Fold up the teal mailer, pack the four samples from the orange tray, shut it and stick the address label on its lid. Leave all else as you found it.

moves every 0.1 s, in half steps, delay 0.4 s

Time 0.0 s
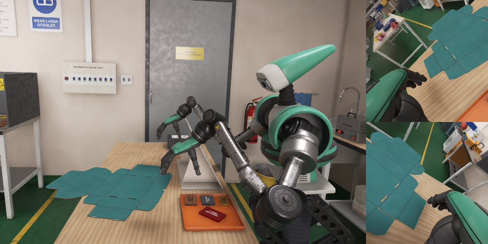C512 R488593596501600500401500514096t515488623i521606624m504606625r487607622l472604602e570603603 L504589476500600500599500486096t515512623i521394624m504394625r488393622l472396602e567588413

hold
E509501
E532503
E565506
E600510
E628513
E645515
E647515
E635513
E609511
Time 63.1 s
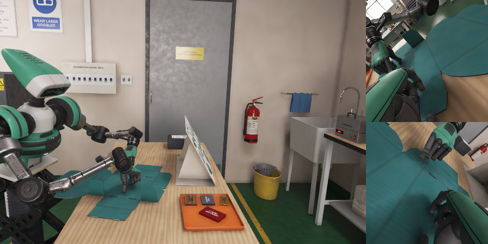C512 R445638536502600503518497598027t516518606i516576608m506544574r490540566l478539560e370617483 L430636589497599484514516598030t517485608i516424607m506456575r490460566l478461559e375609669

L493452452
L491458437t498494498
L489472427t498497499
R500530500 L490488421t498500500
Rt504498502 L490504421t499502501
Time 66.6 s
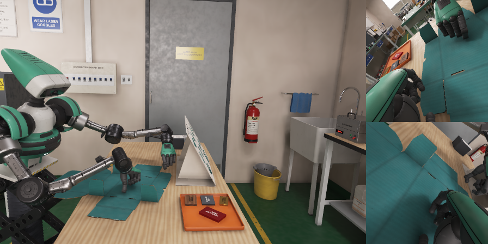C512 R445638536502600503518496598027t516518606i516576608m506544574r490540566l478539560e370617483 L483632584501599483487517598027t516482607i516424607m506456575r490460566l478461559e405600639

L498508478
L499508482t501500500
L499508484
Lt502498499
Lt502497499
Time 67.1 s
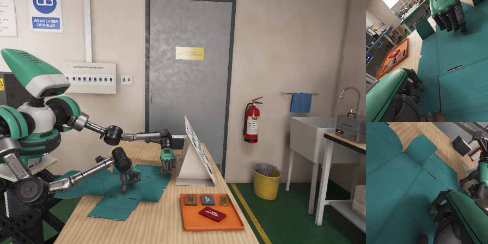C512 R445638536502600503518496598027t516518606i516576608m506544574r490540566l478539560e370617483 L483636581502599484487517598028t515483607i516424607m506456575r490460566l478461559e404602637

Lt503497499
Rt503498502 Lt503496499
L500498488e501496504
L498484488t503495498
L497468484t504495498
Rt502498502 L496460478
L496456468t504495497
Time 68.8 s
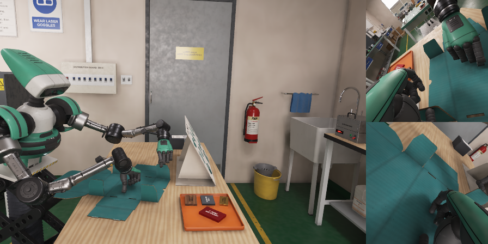C512 R445639536502600503518496598026t516519606i516576608m506544574r490540566l478539560e370616483 L479620562501599484487516598023t519479605i516424607m506456575r490460566l478461559e408597632

L507548470500492500500t498496500i500504499m500500498r500500498l501500499
Rt501497502 L509544482t499494499i500504499m500500497r500500497l501500497
L509536496t500494499i501504499m500500497
L510504510t500495499i500504499m500500497r500500497
L514466520t500496499i500504499m500500497r500500497l500500498
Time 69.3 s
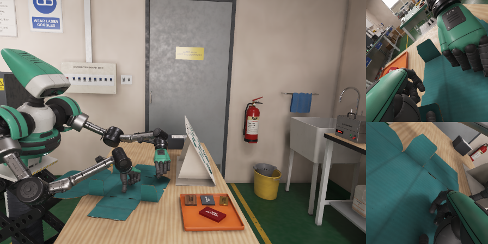C512 R445638536502600503518497598027t516518606i516576608m506544574r490540566l478539560e370616483 L478629550502599484485516598025t517481607i516426607m506456574r490460566l478461559e407601625

L521446537t501496499i501505499m500500497l500500498
L528452554t501496500m500500497r500500497l500499498
L529472570505496503500t501495499i501505499m500500497r500499497l501499498e510474533
L526490579509492503500t501494499i501505499m500500497l501499498e505480538
L517504560509494503500t501494498i501506499m500500497r500499498l500499498
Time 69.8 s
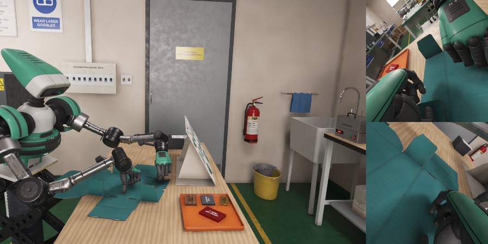C512 R445638536502600503518497598027t516518606i516576608m506544574r490540566l478539560e370616483 L480629551502599483484517597014t517473605i517432606m506456570r490460562l479460556e407601624

L509504527504498501500t500504502i499498503m500500503r500500503l500501503
Rt500497502 L503504504502500502500t499504503i499497503m500500509r500501507l500502507
L504504499t500500501i500501501m500500507r500501506l500502505
Lt500494498i501507497m500500501r500499500l500499500
Lt501490495i502511495m500500497r500500497l501499497
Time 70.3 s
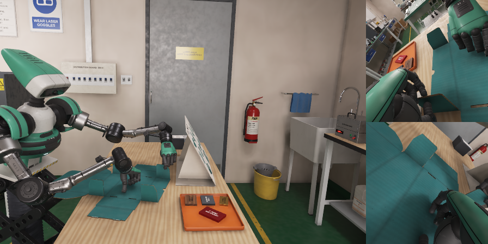C512 R445638536502600503518497598027t516518606i516576608m506544574r490540566l478539560e370617483 L485624567502599487480513597002t518465603i519440605m506456565r490459558l479459553e409596631

Lt501491496i502509496r500500497
Lt501493498i501506499m500500497r500500497l501499498
Lm500500497l500500498
Lt500494498i500506498r500500497l500500498
L494500501t501493498i501508497m500500497r500499497l500500498
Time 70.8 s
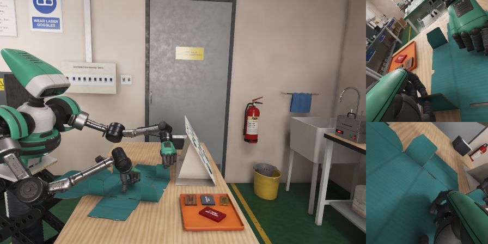C512 R445638536502600503518496598027t515518606i516576608m506544574r490540566l478539560e370617483 L485623567502599488480512597000t518463603i519444604m506456568r490459562l479460556e409596631

L482488503t501493497m500499498l500499498
Rt502497503 L464482504t502492497i502509496m500499498l500499498
L450482507t502491495r499499498
L437488509t503490495i501509495l500499499
Rt500497503 L429498513
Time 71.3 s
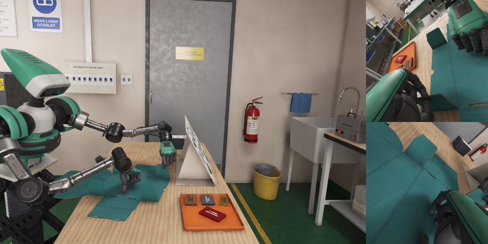C512 R445638536502600503518496598027t515518606i516576608m506544574r490540566l478539560e370617483 L483622568502599488480512597000t517461604i519444606m506456564r490459558l479460553e408596632

Rt499497503 L427514511
Rt498496503 L431528510t504490495i502510494r500499500
Rt498496503 L454528506
Rt497496503 L480522504
hold
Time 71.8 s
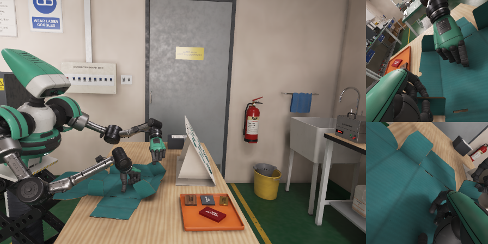C512 R445638537502600503518497598026t518519606i516576608m506544574r490540566l478539560e370617483 L469620570502599488480512597000t516460605i519445607m506455563r490458556l478458551e402602643

Rt498495503 Lt505489494i500510494
Rt497495503
hold
hold
Rt497494503 L510512500t503493496i501506496m500500501
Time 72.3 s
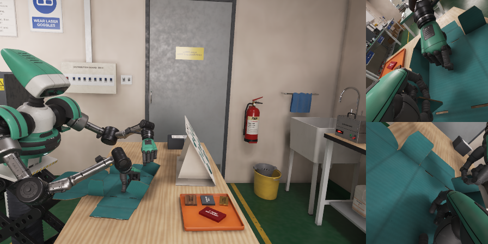C512 R444639537502600503518496598026t517519606i516576608m506544574r490540566l478539560e370617483 L460622571503599488480512597000t516460606i521447607m506455561r490457556l478458551e396606650

L514510499t501499499i501501499
L516508499t500501500i500499500
Rt497494503 L516506499t500502500i500498500
L514504498t500503500i500497500
Rt496494502 L516496497t500501500i500499500
L525464493500494502500t500504500i500495500
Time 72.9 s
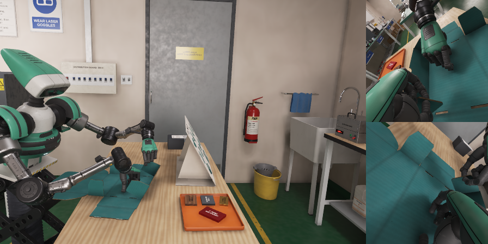C512 R444638537502600503518496598026t516519607i516576608m506544574r490540566l478539560e370617483 L461622571502599488480512597000t516460606i519446608m506455561r490457556l478458551e397606649

L535436490500488502500t501509500i499491500m500500502r500502504l500500503
L536440483502476502500t501515501i498486500m500502508r500501504l501502505
R503524493t496491502i500503500 L529468481502468502500t500517502i497483500m500501509r500502507l501502506
R501486494503502504500t495482508i499508508 L525490481502462502500t498516506i497482506m500500506l500501503
R497446494503508504500t495477512i499510515 L523498482502460502500t498515512i498482514m500500505r500501505l500500502
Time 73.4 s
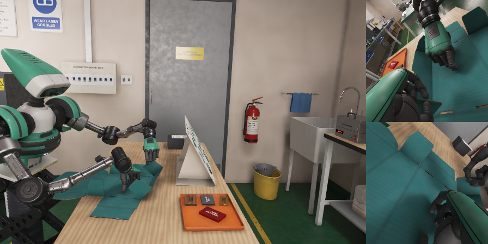C512 R444638537502600503518496598027t516518607i516576608m506544574r490540566l478539560e370617483 L463619571501599488479512597000t515463606i519443608m506455562r490457556l478458551e399604647

R488436500503520504500t500482512 L519498482504460501500t499516515i499484516r500500502l500500502
R476450504500532502500t502498508i500502507 L513496481504460501500t501513512r500500502e507492493
R470474505499540504500t503505504i500502502 L511496482502460502500t503507506i500496504m500500501
R474484505499540504500t502507502 L513498483502460502500t502502502i500499501l500501501
R476488504497540505500i500502501 L515498483502462502500t501501500
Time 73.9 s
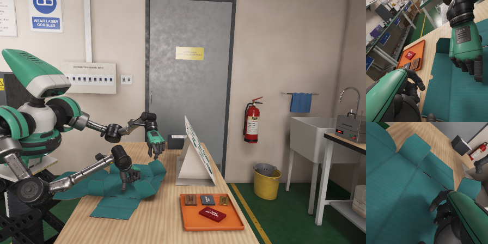C512 R444634536500600503520497598045t512504615i515584616m506544574r490540566l478539560e371616482 L470610567502600490453510588034t515486613i515418615m506456571r490460564l478460557e403600644

R476490504497540505500 L517500483504462501500
R474488505497542505500 L515498483504460501500t498501500l501500500
R474488505497540505500 L515498483502460502500
R474488505497540505500 L513498483502460502500
R476488504497540505500 L513498483502464502500
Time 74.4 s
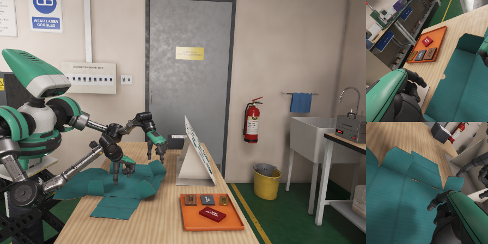C512 R438626537499600502550499587048t515504623i515589624m506544574r490540566l478539560e366619479 L474609563503600494426506567051t517498625i515407625m506456574r490460566l478461559e405599640

R476488504497540505500 L510498490502476502500
R477486506497540505500
R475488507497540505500 L500502500
R474488505497542505500 L498502500
R474488505497542505500
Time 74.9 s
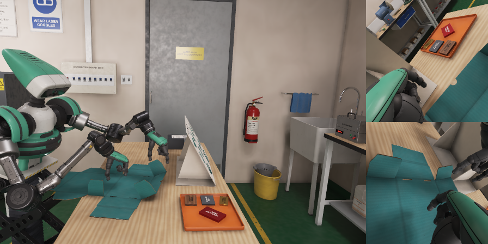C512 R432623538495600500577503564047t515504623i515589624m506544574r490540566l478539559e363621479 L478608559503600497408503538053t515499625i515407625m506456574r490460566l479461559e408597632

R476488504495540505500
R476486504495540505500e519488507
R478488504497538505500e523476492
R484492503499524504500e518480489
R494498499498510502500
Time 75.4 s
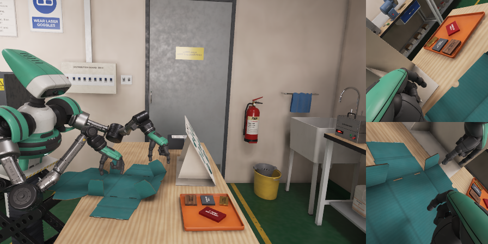C512 R426620539492600500593507536047t515504623i515589624m506544574r490540566l478539559e363622482 L478608558502600498406503534052t515499625i515407625m506456574r490460566l479461559e409597631

hold
R500500500
hold
hold
hold
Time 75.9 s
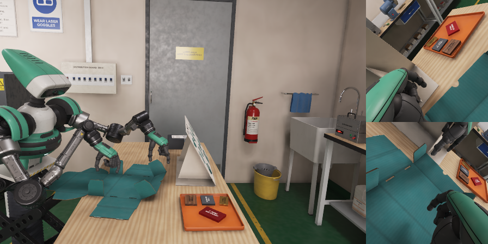C512 R421617540489599501599511508047t515504623i515589624m506544574r490540566l478539559e367619482 L478608558502600498406503534052t515499625i515407625m506456574r490460566l479461559e409597631

Lt500502500i501498500m500500505r500500501
Lt500505500i503494500m499498521r500503512l501502505
Lt500510499i505493500m498477542r498488541l500500526
Lt500511499i505491499m498445545r495457554l497477546
Li503493499m499447530r497434541l492442540
Lm500463509r499451517l492442520
Lm500482500r502476501l496460498
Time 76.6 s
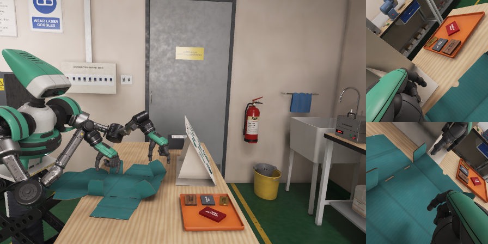C512 R422617540489599500599511508047t515504623i515589624m506544574r490540566l478539559e367619482 L478608558502600498406503534055t515501625i516404626m506457581r490461569l479461560e409597631

Lr501489498l500484494
Ll500491495
Rt500499500i501502500m500500503 Lr500494499
Rt500494501i503507501m499504520
Rt500489501i506513501m498525543
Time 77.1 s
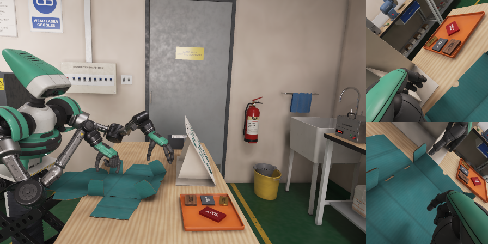C512 R422617540489599500599511508047t515504623i515589624m506544574r490540566l478539559e367619482 L478608558502600498406503535096t515512623i521395625m504399626r487402623l472405607e409597631

Rt500487500i506513500m500549545
Ri505506500m501557530
Rt500494499i503504499m502533510
Rm501520501
hold
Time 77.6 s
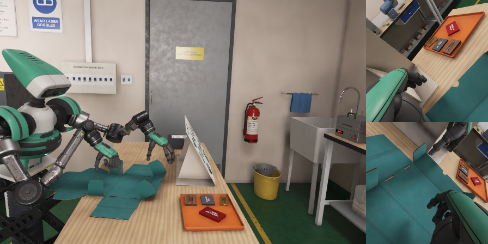C512 R421617540489599500599511508059t515498624i518597625m505547596r490540566l478539559e367619482 L478608558502600498406503535096t515512623i521396625m504394626r488393622l472399604e409597631

hold
hold
hold
hold
hold
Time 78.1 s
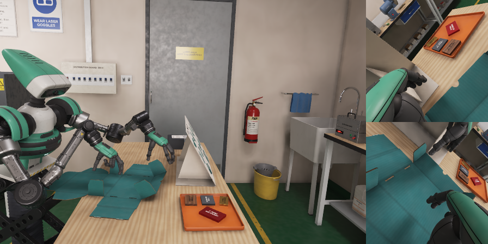C512 R422617540489599500599511508096t515488623i523605624m506602626r490540566l478539559e367619482 L478608558502600498406503535096t515512623i521396625m504394626r488393622l472399604e409597631

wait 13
B494498503
B482492509
B468486516
B460483519
B461484518
B472489513
hold
hold
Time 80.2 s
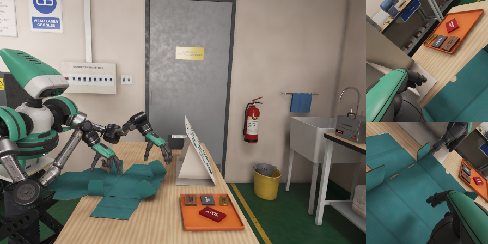C512 R416618541488599500599512510096t515488623i523606624m506606626r490540566l478539560e362619481 L473609561502600498405502532096t515512623i521396625m504394626r488393622l472398604e401597631

hold
hold
hold
hold
hold
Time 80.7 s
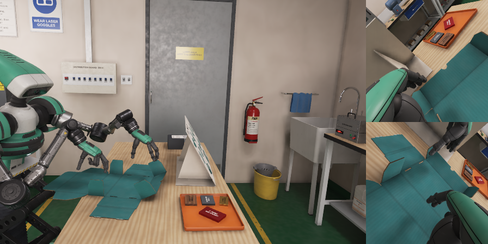C512 R404617542489599500598511513096t515488623i523606624m506606626r490540566l478539559e353619481 L460608564503600498404503529096t515512623i521396625m504394626r488393622l472398604e386597632

hold
hold
hold
hold
hold
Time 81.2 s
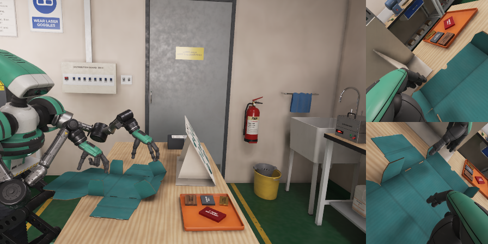C512 R404617542489599500598511513096t515488623i523606624m506606626r490540566l478539559e353619481 L460608564503600498404503529096t515512623i521396625m504394626r488393622l472398603e386597632

hold
hold
hold
hold
hold
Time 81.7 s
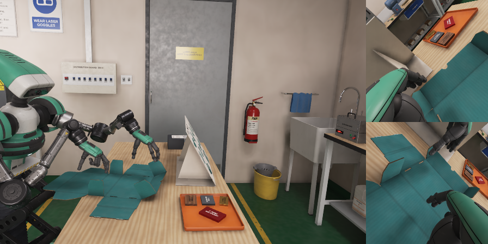C512 R404617542489599500598511513096t515488623i523606624m506606626r490540566l478539560e354619481 L460608564502600498404503529096t515512623i521396625m504394626r488393622l472397603e386597632

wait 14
R496524502t500509502i500492502m500496500e493494477 L537518493t500490502i500504501m500503500r500504500l500503502
R495548505498498498500t500515502i500486502m500490500e482498466 L573536487502500498500t500489502i500510501m500509500r500509500l500508504
R498556502t500515501i500485501m500488500e476504471 L591550483i500510500m500511499r500511500l500504502
R500544500t500505500m500489500 L583550486t500498501i500503500m500499500r500504500
R500534500t500503500i500498500m500496500 L553554492t500490501m500500501r500503500l500499500
R498530500t500502500i500499500m500495500 L524558497t500499500i500501500m500503501l500501501
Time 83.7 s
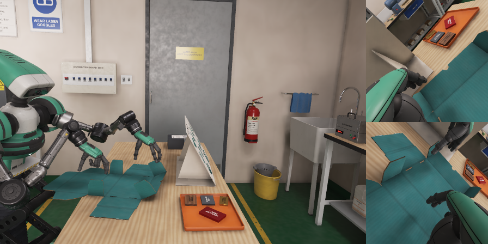C512 R404620543489599499598511514096t515492624i523602625m506604626r490540566l478539559e353618479 L464610563502600498404503529095t515508624i521399626m504396626r488396622l472399604e387596631

R498520500t500504500i501500500m500500499 L504562500t500499499i500502499m500504499r500504500
Rt500510500i500496500m500497500r500500498l501500499 L498558500m500503499
Rt500501500i500501500m500499500r500501500l501500500 L498536500t500498500i500499500
Rt500498500i500500499m500498500r500500501 Lt501486500i500506500m500504500
Ri500501500r500500501l500500501 L500500500t500501500i500501500m500502500
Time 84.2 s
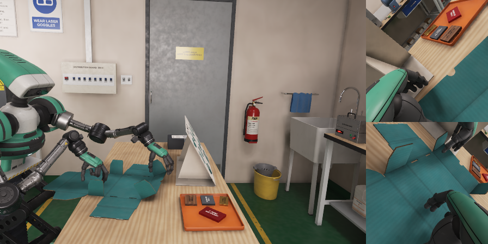C512 R404631543490599498598511514072t515504625i523590626m506592626r490540566l478539559e348620475 L478624561503600499404503529078t515498625i521406626m504403626r488404622l472404607e389594620

Lt500504500m500502500
hold
R500502500
R500508500
R500514500
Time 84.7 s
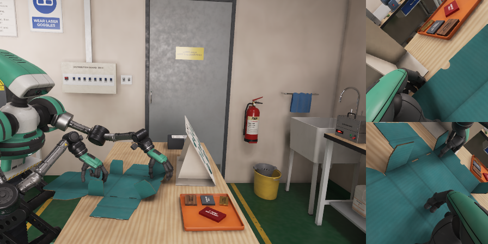C512 R404631543490599498598511514069t515505625i524589625m506590625r490540566l479539560e347620475 L478630561503600498404504529068t515492625i520410625m504407625r488407622l473407608e387598621

R500514500
R500514500
R498518500
R498522500
R498524500i500502500
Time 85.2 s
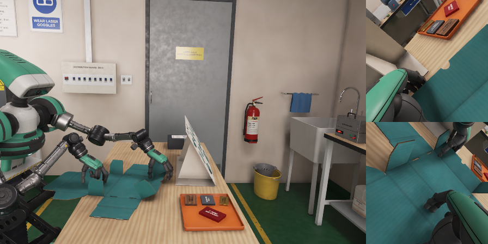C512 R404633543490599499598510514069t515505625i524589626m506589625r490540566l479539560e347621474 L478631561503600498404504529078t515500625i521407625m504407625r488407622l473407608e387598620

hold
Rm501502501
Ri501503500
hold
Ri501504500
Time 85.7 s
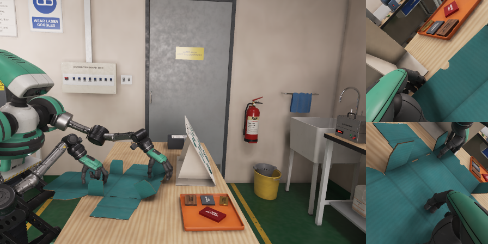C512 R404633543493600499599507514068t515505625i523587626m506588625r490540566l479539560e345621474 L478630561503600498404504529078t515500625i521407625m504407625r488407622l473407608e387598620

Rm501503502 L500500502
R498526500i501505500 L492502503502500500500
L482502504
Rm501504502 L474488505
Ri500506500 L472472505
Rm501505502 L470468504
Ri500507500 L466474504i501505501
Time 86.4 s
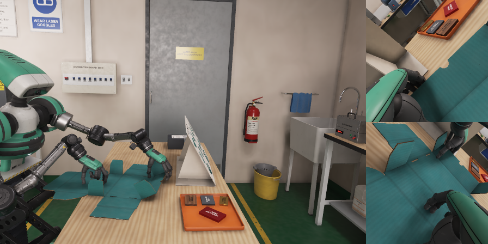C512 R404633543494600499599506514068t515504625i524587625m506588625r490540566l479539560e345621473 L476630561504600499404504529078t515500625i521407625m504407625r488407622l473407608e387598621

Ri501507499 L462486505i501506501
Ri501508499m501506502 L458502505500500502500i501507501
L458522505i500509502
R498526500 L458534505i500511502e483520528
Ri500503500 L468516506500504502500i500511502
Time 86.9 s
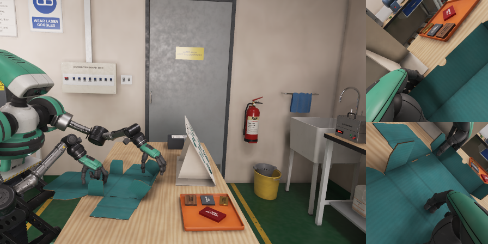C512 R404633543494600499599506514068t515504625i524587626m506588625r490540566l479539560e345621473 L469624562504600499404504529080t515500625i521402624m504407625r488407622l473407608e386600627

R498526500i500502500m501507503 L479480507500508502500
Ri499501501 L479452507500512502500
Ri499500501m501508503 L473434509500514500500
Ri499500500 L461422511500518498500
Rm501509502 L449416514500522498500i501510501
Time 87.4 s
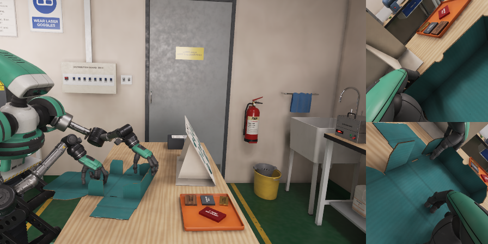C512 R404634543494600499599506514071t515504625i524593625m506588624r490540566l479539560e345621473 L459625563505600499405505530078t515500625i521407625m504407625r488407622l473406607e382604633

Ri499499500 L435420516498522500500
Rm502510502 L425428517498522500500i501511501
Ri499498500 L418442518498522500500
Rm502511502 L416454518500522500500i500511501e485490542
Ri499497500 L414470518500520502500
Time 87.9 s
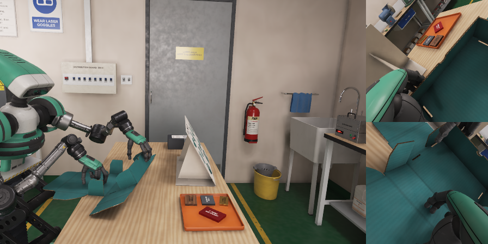C512 R404633543495600499599506514070t515504625i524592625m506587625r490540566l479539560e345621473 L450607566507600498410507543079t515500625i521405625m504407625r488407622l473407608e382600639

Ri499496501m502511503 L416480518500520502500
Rm502512503 L416494518500518502500
Ri499495501 L424502517500516502500
R498528500 L453508512500510502500
Ri499494500m502513502 L485508506500506504500
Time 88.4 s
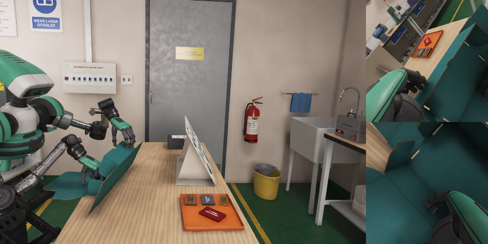C512 R404633543495600499599506514071t515504625i524592625m506588625r490540566l479539560e345622473 L428594570508600495419510557078t515500625i522408626m504407625r488407622l473407608e379598649

Li499505500
Ri499494500 Li499504500
Rm502514502 Li499503500
Ri500496500 L508510501i499502500
L508514501
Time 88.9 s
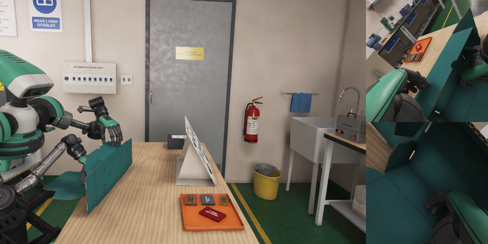C512 R404633543495600499599505514070t515504625i523590626m506588625r490540566l479539560e345622474 L415593573509599493425511565076t515500625i522411626m504407625r488407622l473407608e373600656

L508520501i499501500
Rm502514502 L506522499
Ri500498500m501515502 L506520499
Ri500499500 L506520499i499501501
Ri501499500 L508522501
Ri501500500 L508524501m500501501
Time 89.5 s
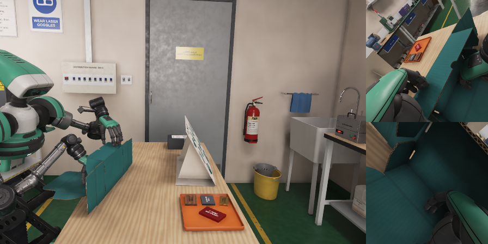C512 R404633543495600499599505514068t515504625i523587625m506588625r490540566l479539560e345622474 L415593573509599493425511565077t515500625i521409625m504407625r488407622l473407608e372600657

Rm502515502 Li500501500
Ri500501500 Li500501500m501502502
R502530500 L510524499m501503502
Ri500502500
hold
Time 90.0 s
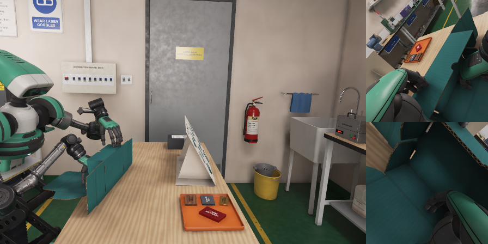C512 R404633543495600498599505514069t515504625i524587625m506589625r490540566l479539560e345622474 L415595573510599492425513565078t515500625i520408626m503405624r488407622l473407608e371601658

R500522498 Li501500500m501504502
R488490497499496512500i500502500 L508526499
R471452493499492512500m502513502 L508528499
R451428482499482512500m501505500e522470481 Lm501505502
R436422467499474512500t500502500i500496500m499504498e518444448 Li500500499
R446426450499466508500t500508500i500491500m498496498e506420413
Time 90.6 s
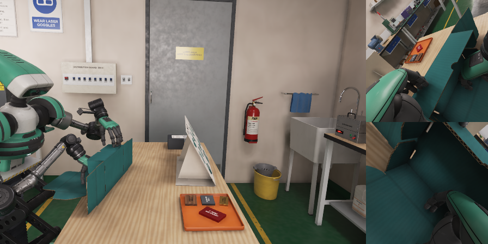C512 R403633543494600498599506514071t515504625i524589625m506592626r490540566l479539560e345622473 L415595573511599492425514565078t515500625i521408626m504405625r488407622l473407608e371601658

R468424437502462502500t500511500i500487500m499492499e488408399 Lm501506503
R491422429505462495500t500510500i500488500m499489500e465422408 L504528500i500499500
R503422423507464491500t500510500i500488500m500488500
R509424422509464489500t500509500i500490500m500488500
R513428424509464489500t500508500i500496500m500488500 Lm500505503
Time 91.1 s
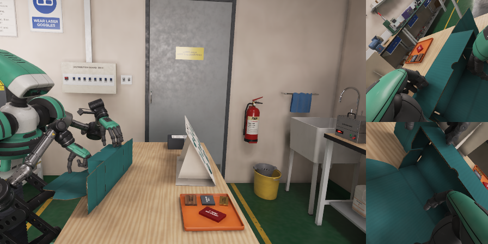C512 R391616535489599496594512533069t515508625i524583625m507602625r490540566l479539560e348612464 L415595573512599492425515565078t515500625i521408625m504406624r488407622l473407608e371601658

R521434425509464489500t500502500i500499500m500488500
R529442426509464489500t500502500m500488500
R540456429509462491500t500499500m500491500
R552470433509462493500t501508498i499496499m500499499r500500499l500500499 L504530500
R565482438509462495500t500502500i499500500m500498500r500500499
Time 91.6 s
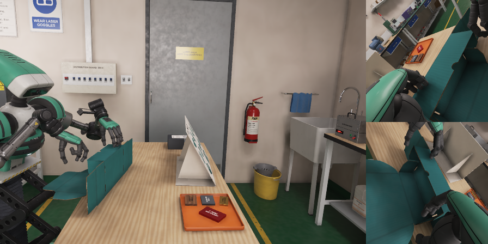C512 R391596517499600500579501561038t515522625i524569625m506583626r490540566l479539560e337598446 L415595573512599492425515565078t515500625i521407625m504406625r488407622l473407608e370601658

R573492439509462495500t500502500i500499500m500498500
R575496439509462495500t500506499i500497500m500493499r500500498l501500499
R577498440507464495500t500499500i501501500m500497500r500500501l501500501
R577496440507464495500m500498500r500500501
R580500442508462497500l500500501
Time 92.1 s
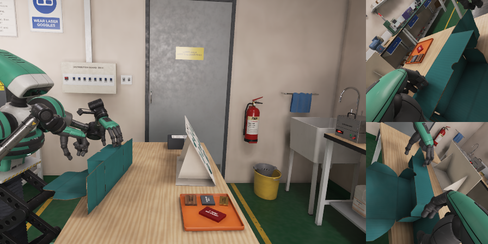C512 R403587500505599510555489583029t515526624i523567625m506574625r490540566l478539559e334596444 L415595573512599491425515565078t515500625i521407625m504407625r488407622l473407608e370601658

R578508442510462497500e566456528
R574524445507466495500e553446520
R550558460505478495500e521470506 Lm500505503
R520588479502488498500e490512497
R479600494500496496500e451546478 L504528500
